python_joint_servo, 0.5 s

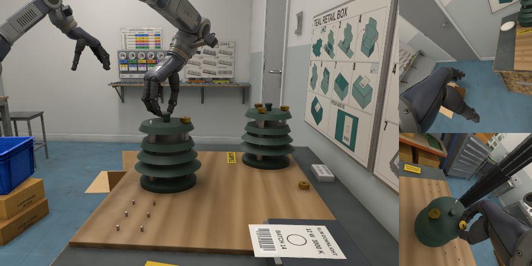R joints 17 65 -87 46 88 -107 -149, 464 -159 191, -1 0 -100, -100 0 1, 22, tips 15 28 124, 24 65 126, 6 65 125, -10 40 66, -22 39 59. L joints 18 9 0 119 11 -92 -14, 436 273 289, 0 0 -100, -100 0 0, 96, tips 15 12 123, 21 -106 124, 4 -106 125, -13 -107 122, -28 -104 102. Torso joints 757. Base. Camera 67 -813 321, 60 76 -25, 79 -62 0
right.servo_j([0.296, 1.136, -1.514, 0.796, 1.540, -1.873, -2.603])
right.gripper.move(0.022)
right.move_thumb(0.015, 0.028, 0.124)
right.move_index(0.024, 0.065, 0.126)
right.move_middle(0.006, 0.065, 0.125)
right.move_ring(-0.010, 0.040, 0.066)
right.move_little(-0.022, 0.039, 0.059)
left.servo_j([0.310, 0.154, 0.008, 2.073, 0.188, -1.605, -0.251])
left.gripper.move(0.096)
left.move_thumb(0.015, 0.012, 0.123)
left.move_index(0.021, -0.106, 0.124)
left.move_middle(0.004, -0.106, 0.125)
left.move_ring(-0.013, -0.107, 0.122)
left.move_little(-0.028, -0.104, 0.102)
torso.move(0.757)
base.move(0.000, 0.000, 0.000)

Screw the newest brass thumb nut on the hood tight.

right.servo_j([0.435, 1.073, -1.428, 0.857, 1.602, -1.761, -2.248])
right.gripper.move(0.003)
right.move_thumb(0.016, 0.041, 0.120)
right.move_index(0.023, 0.057, 0.123)
right.move_middle(0.006, 0.059, 0.123)
right.move_ring(-0.010, 0.040, 0.063)
right.move_little(-0.021, 0.039, 0.056)
left.servo_j([0.309, 0.152, 0.007, 2.073, 0.187, -1.602, -0.251])
torso.move(0.758)
